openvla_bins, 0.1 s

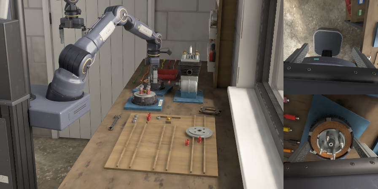R 64 -90 2183, 0 95 31, 13 31 -94, 110. L -348 -266 2014, 0 95 31, 94 11 -31, 110. Base. Camera 668, 0 -95 -31

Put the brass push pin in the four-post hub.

128 123 126 128 128 128 255 128 128 128 128 128 128 255 128 128 128
